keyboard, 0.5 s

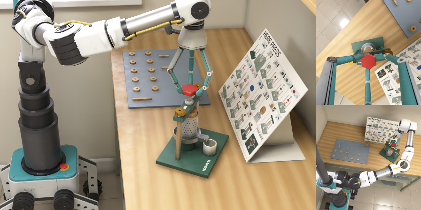R 107 794 1297, 0 100 0, 91 0 43, 47, tips 0 -29 198, 25 16 199, -28 14 200. Base. Camera 1025, 1 55 83, 100 -2 0

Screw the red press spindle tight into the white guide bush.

> q59 z10 thumb 0 -8 2 index 6 3 -1 middle -5 4 0
